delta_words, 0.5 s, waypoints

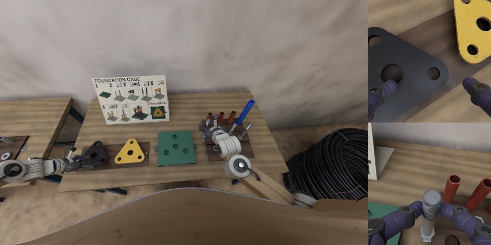R 120 588 370, -14 61 78, 98 -1 19, 13, tips 0 -14 145, 0 16 146. L -468 704 218, 33 85 42, 90 -14 -42, 80, tips 0 49 146, 0 -48 147. Base. Head -5 57. Camera 774, 0 84 54, 100 0 0

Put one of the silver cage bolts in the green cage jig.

R left 126 down 3 away 8 ccw 33 tipleft 1 close 13t500524487i500467481 L right 0 open 1t500500499i500500500 B500500500 E500499
